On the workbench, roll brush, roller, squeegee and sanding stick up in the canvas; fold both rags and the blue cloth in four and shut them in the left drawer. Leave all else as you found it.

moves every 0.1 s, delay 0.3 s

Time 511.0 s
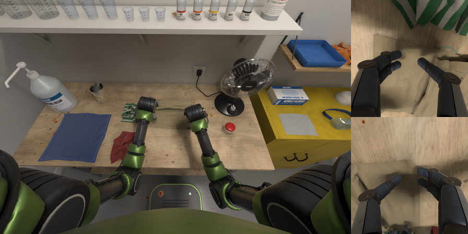C558 R525684351500600500492500400030t500476645i512523647m488523647e553657258 L466687370499600505494495600031t500524645i512477647m488477646e452655267 E500558

R497505502t500499500i500501500m500501500 L496498485498501499500t500501500i500499500m500500501
R497506502i500501500 L497499485497502499500
R498507500t500498501 L497499485497502500500m500499500
R499508500 L498499485497502500500
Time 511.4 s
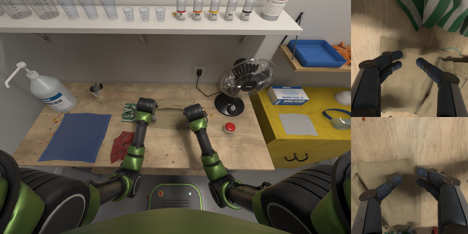C558 R524685353500600500492500400024t500478645i512521646m488520646e552657258 L466687366500600504495496600024t500521644i512480646m488479646e451656265 E500558

R500508499 L499503485
R500508499 L500506487
R500507499 L500508490
R500506499 L500509493
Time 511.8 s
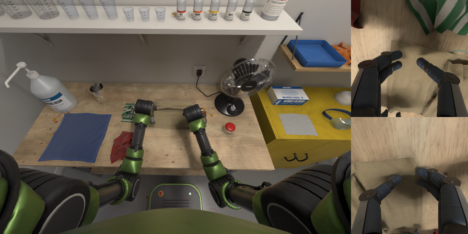C558 R524688353500600500492500400028t500477645i512522646m488522646e552657259 L465687361500600500497500600027t500522645i512478646m488478646e450656262 E500558

R500504499 L500508495
L500506497
R501501499 L500503498
hold
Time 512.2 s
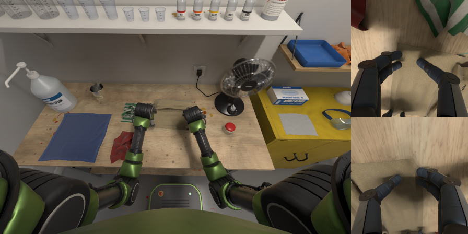C558 R524690353500600500492500400028t500476646i512522646m488522646e552657258 L464690358500600500497500600027t500523645i512478646m488478646e450657259 E500558

hold
hold
R500500499 L501500499
R500501499 L501501498
R500503499 L500502498
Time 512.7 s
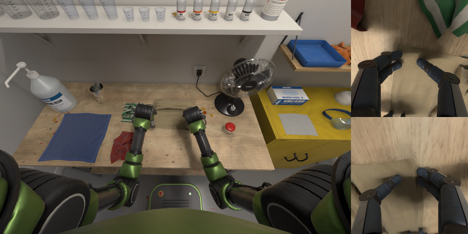C558 R524691353500600500492500400028t500476646i512522646m488522646e553657258 L464691358500600500497500600027t500523645i512478646m488478646e450657258 E500558

L500502498
R500502499
L500501499i500500501
Ri500500501 Lt500501501m500499501
hold
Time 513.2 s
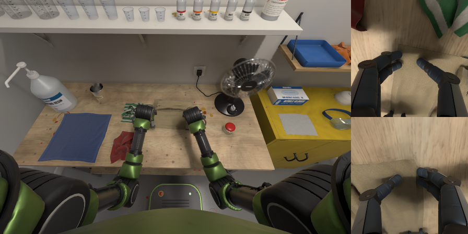C558 R524692353500600500492500400028t500477646i512522646m488522646e553657258 L465692358500600500497500600027t500523645i512478646m488478646e450657257 E500558

Rt500501500m500500501
Rt500504500i500497501m500497501 Lt500496500i500504500m500503500
Rt500505500i500495500m500496500 Lt500495500i500505500m500505500
Rt500505500i500495500m500495500 Lt500495500i500505500
Rt500505500i500495500m500495500 Lt500495500i500505500m500505500
Rt500505500i500495500m500495500 Lt500495500i500505500m500505500
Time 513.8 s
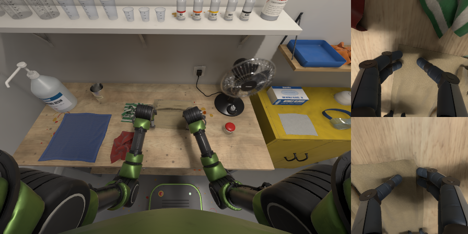C558 R524692353500600500492500400026t500478646i512521647m488521647e553657258 L465692358500600500497500600026t500522646i512479647m488479647e450657258 E500558

Rt500505500i500495500m500495500 Lt500495500i500505500m500505500
Rt500505500i500496500m500495500 Lt500495500i500505500m500505500
Rt500505500i500496500m500495500 L500502499t500495500i500504500m500505500
Rt500505500i500496500m500495500 Lt500495500i500504500m500505500
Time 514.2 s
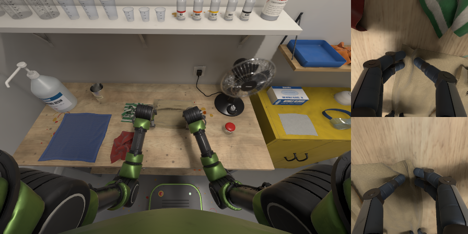C558 R524692353500600500492500400016t500483645i512516646m488516647e553657258 L465692358500600500497500600015t500517645i512485646m488484646e450657258 E500558

Rt500505500i500496500m500495500 Lt500495500i500504500m500505500
Rt500505500i500496500m500495500 Lt500495500i500504500m500505500
R500502499t500501500i500495500m500494500 Lt500495500i500504500m500505500
Ri500495500m500494499 Lt500499500i500505500m500505500
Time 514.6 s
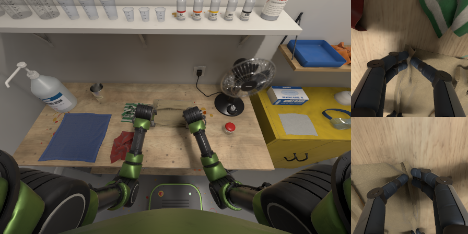C558 R524692354500600500492500400003t500489646i512510646m488510647e553657258 L465692358500600500497500600003t500510645i512491646m488490646e450657258 E500558

Ri500494500m500498499 Li500505500m500506500
Ri500493499 Lt500500499i500506499
Rt500504499i500497499m500497499 Lt500492496i500506497m500506497
Rt500515493i500489495m500488495 L500503500500500501500t500479489i500514492m500514492
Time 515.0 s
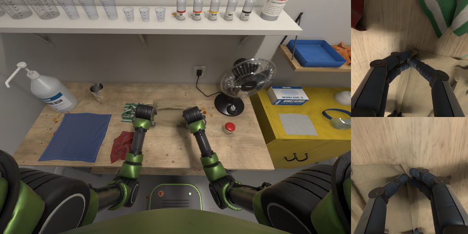C558 R524692354500600500492500400001t500490646i512509647m488508648e553657258 L465692358500600500497500600000t500507646i512493647m488494647e450657258 E500558

Rt500527485i500480489m500479490 Lt500469481i500522487m500522486
Rt500532479i500474485m500474485 Lt500467478i500525485m500525485
Ri500477486
hold
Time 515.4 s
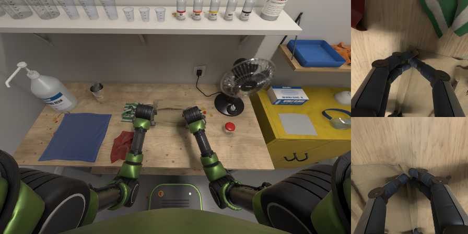C558 R524692354500600500492500400000t500491646i512506647m488506647e553657258 L465692358500600500497500600000t500508646i512495647m488497647e450657258 E500558

R500501500t500528481 L499502499
L499502500
hold
R500501500 L500502500
R500501501
L500503501
hold
R501502500
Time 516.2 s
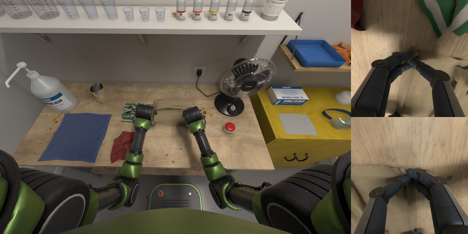C558 R523692354500600500492500400000t500494644i512503646m488504646e552657258 L465692358500600500497500600000t500507645i512495646m488497646e450657258 E500558

L499503500
R500502501
hold
hold
L499503500
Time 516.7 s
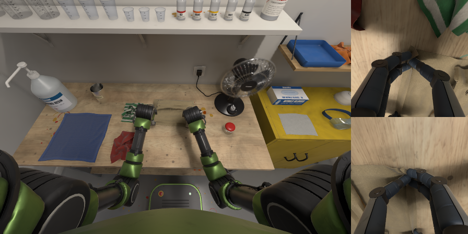C558 R524692354500600500492500400000t500494644i512503646m488504646e552657259 L465692359500600500497499600000t500507645i512495646m488497646e450657259 E500558

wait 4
R501500500 L499501500
R501497500 L499499501
R501494501 L499495502499500500500
R501491502 L499492503
R501489502 L500489503
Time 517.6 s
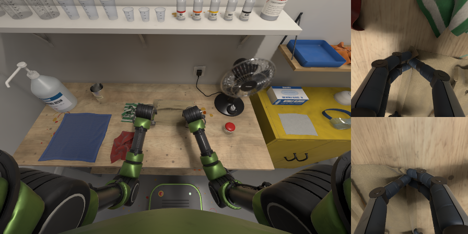C558 R523692355500600500492500400000t500494644i512503646m488504646e552657259 L465692359500600500497500600000t500507645i512496646m488497646e450657259 E500558

R501488502 L500488503
R501489502 L500489502
R501491503 L500491503
R501493503 L499493503
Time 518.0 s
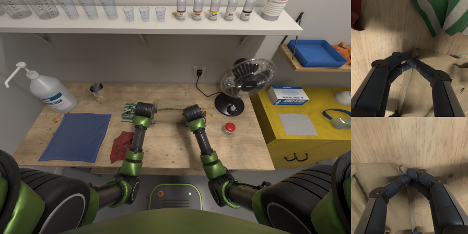C558 R524689355500600500492500400000t500494644i512503645m488504646e552657259 L464690360500600499497501600000t500507645i512496646m488497646e450657260 E500558

R500495502 L499495502
hold
L500498499
hold
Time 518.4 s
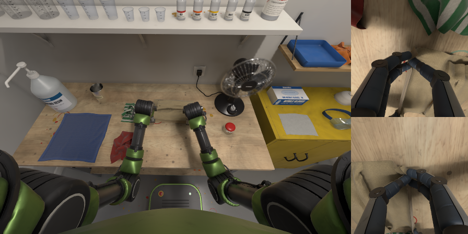C558 R524686356500600500492500400000t500494644i512503645m488504646e551656262 L465687361500600500497500600000t500507645i512496646m488497646e450656262 E500558

hold
hold
R501496501 L500496500
R501492503 L500493502500499500500
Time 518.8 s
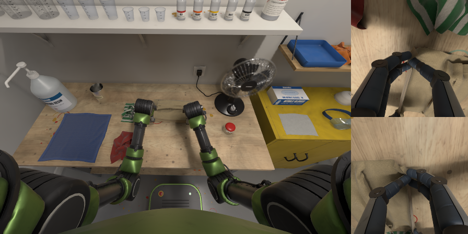C558 R524686357500600500492500400000t500494644i512503645m488504646e551656262 L464686361500600499497501600000t500507645i512496646m488497646e450656263 E500558

R501488505 L500488504501498500500
R501485507 L500485505
R501483508 L501484506500497500500
R501483509 L501483507500497500500
R501484510 L501484508
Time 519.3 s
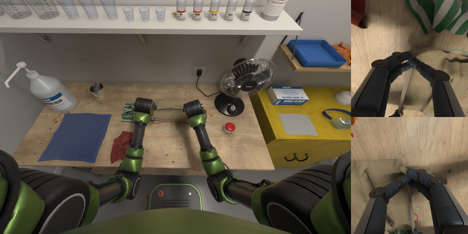C558 R524684358500600500492500400000t500494644i512503645m488504646e551656263 L464684362500600500496500600000t500507645i512496646m488497646e451656264 E500558

R501484511 L501484508500498500500
R501484511 L501485509
R501484512 L501486509
R502485512 L501486511
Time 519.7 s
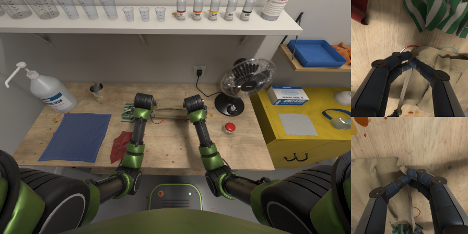C558 R524679360500600500492500400000t500494644i512503645m488504646e549655268 L465679364500600500493500600000t500507645i512496646m488497646e452655268 E500558

R502486513 L501486511
R502487513 L501486512
R501487514 L502488513
R501489515 L502489514
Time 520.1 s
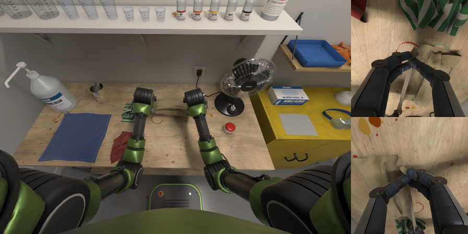C558 R524673366500600500492500400000t500494644i512503645m488504646e548653274 L465674368500600500492500600000t500507645i512496646m488497646e452654273 E500558

R501490516 L502491514
R502491516499500500500 L501491515
R502491516 L501492515499500500500
R502492517499500500500 L502493515
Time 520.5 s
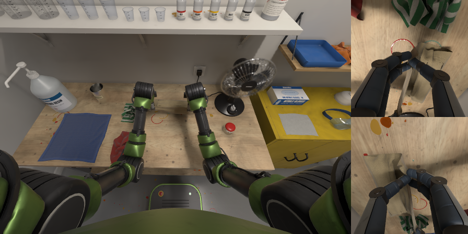C558 R525668371500600500492500400000t500494644i512503645m488504646e547651279 L466669373500600500492500600000t500507645i512496646m488497646e453651279 E500558

R502493517499500500500 L502494516498500500500
R502494518499500500500 L502495516
R501496518499500500500 L502495517499500499500
R501498518498500500500 L502497517499500499500
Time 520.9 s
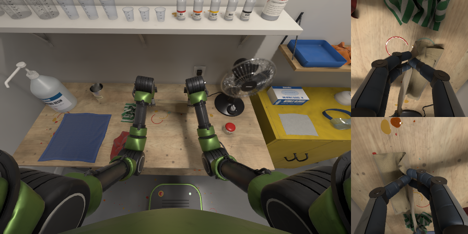C558 R525666377500600498492498400000t500494644i512503645m488504646e546648285 L466667379500600499492501600000t500507645i512496646m488497646e454649285 E500558

R501500518498500500500 L501499517498500500500
R502502518498500500500 L501501517498500500500
R502504518498500500500 L501502516498500500500
R502505517498500500500 L502503516498500500500
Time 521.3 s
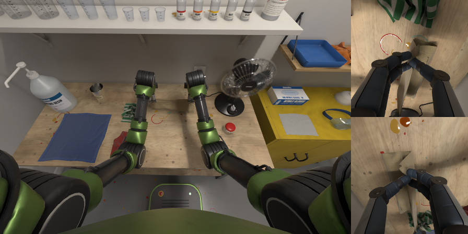C558 R526664383500600496492496400000t500494644i512503645m488504646e545644292 L467665385500600497492503600000t500507645i512496646m488497646e455645291 E500558

R501506516498500500500 L502504516498500500500
R501507516498500501500 L501505515498500500500
R502508516498500501500 L501506514497500499500
R502509516497500501500 L501509513497500499500
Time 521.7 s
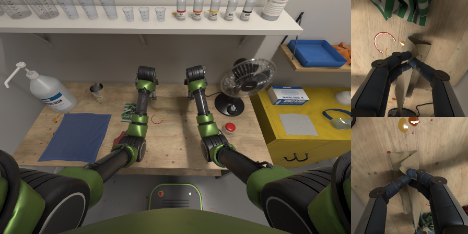C558 R526666390500600493492493401000t500494644i512503645m488504646e544640298 L467666391500600494492506599000t500507645i512496646m488497646e456641297 E500558

R502511515497500500500 L501510513497500500500
R502512513497500500500 L501512512497500500500
R502513512497500500500 L501512511497500500500
R502514510497500500500 L501514509497500500500
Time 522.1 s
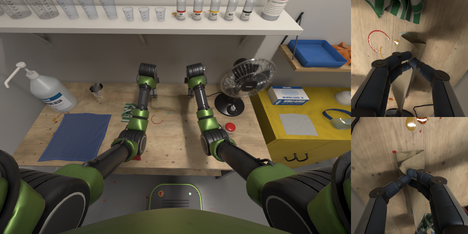C558 R527669396499599490493490401000t500494644i512503645m488504646e544637303 L468669396501599490492510599000t500507645i512496646m488497646e456637302 E500558

R501514509497500500500 L501514508497500500500
R501514507497500500500 L501513506497500499500
R501512506497500501500 L500511505497500499500
R501510503 L500509503
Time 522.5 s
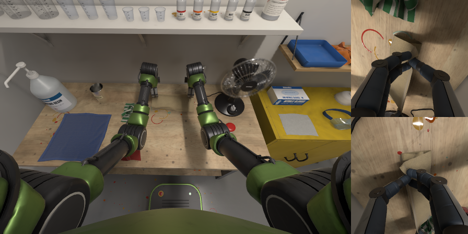C558 R527674401499599486493486401000t500494644i512503645m488504646e544632308 L468674400501599486492514599000t500507645i512496646m488497646e457634307 E500558

R501507502499500500500 L500507502499500500500
R501504500
hold
hold
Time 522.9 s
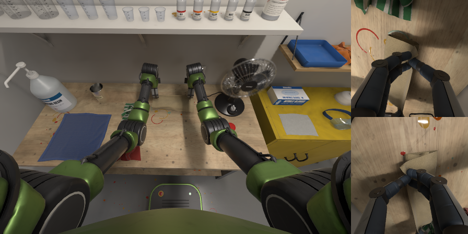C558 R527679403499598482493482402000t500494644i512503645m488504646e544629311 L468678403502598482492518598000t500507645i512496646m488497646e457631310 E500558

hold
hold
R501499500
R501499502 L499500500
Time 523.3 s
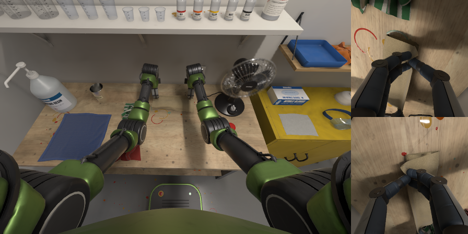C558 R527680403499598481493481402000t500494644i512503645m488504646e544628311 L468679403502598482492519598000t500507645i512496646m488497646e457630310 E500558

R501500503 L499500502
R501501504 L499501503499499500500
R501501505 L499501503
R501501505499501501500 L499501503
R501502505 L500502502500500501500
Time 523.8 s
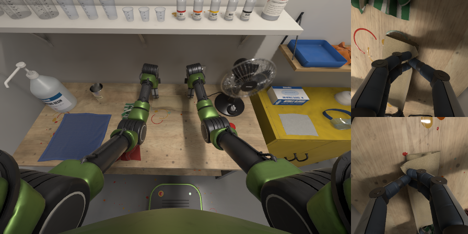C558 R528680404499598481493481402000t500494644i512503645m488504646e544628312 L468679404502598482492519598000t500507645i512496646m488497646e457630311 E500558

R501503504 L500502502
R501504503 L500503501
R501504502 L499503501
R501504501 L499503501
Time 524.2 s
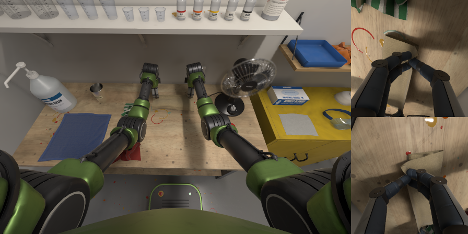C558 R528681406498598480492480402000t500494644i512503645m488504646e544625314 L468680405502598481492520598000t500507645i512496646m488497646e457628312 E500558

R501503501 L499502500
R501503500 L500501500
R501502500 L500501499
L500500499
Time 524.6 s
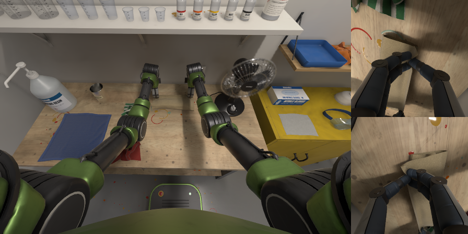C558 R528683408498598480492480402000t500494644i512503645m488504646e544623316 L468682406501598481492519598000t500507645i512496646m488497646e457627313 E500558

hold
hold
hold
hold
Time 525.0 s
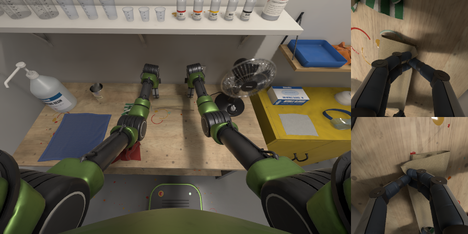C558 R528684408498598480492480402000t500494644i512503645m488504646e544623316 L468683406501598481492520598000t500507645i512496646m488497646e457627313 E500558

Ri500478487m500477486 L499498499m500524485
R500498499501500499500t500518488i500487492m500486491 Lt500478487i500515491m500515491
Rt500500497i500504498m500503498 L499497500501500500500t500498497i500498498m500496498
Rt500486501i500516501m500516501 Lt500513500i500485500m500483500
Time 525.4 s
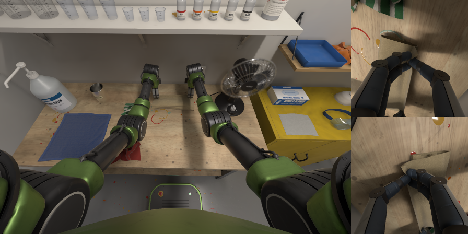C558 R528684408498598480492480402000t500494644i512503645m488504646e544623316 L468683406501598481492519598000t500507645i512496646m488497646e457627313 E500558

R500498498501499500500t500483503i500519502m500518502 L499497500502500500500t500516501i500483501m500481501
R500497499502499500500t500484503i500516502m500515502 L500497499t500515502m500484502
Rt500493501i500507501m500506501 L501496499t500506501i500494501m500493501
R500497499t500499500i500501500m500501500 L501497499501500500500m500499500
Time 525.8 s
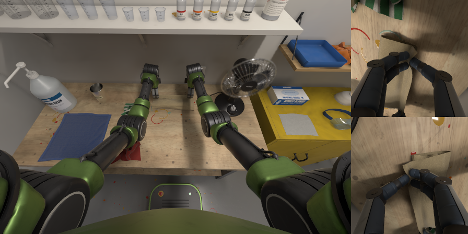C558 R528683408499598481492481402007t500487643i512512645m488512645e544623316 L468682406501598481492519598007t500513644i512488645m488489645e457627313 E500558

R500498499501500500500i500499500 L501497500
R500498499502500500500 L500497500501500499500
R500498499 L500497500501500499500
L499497499501500500500
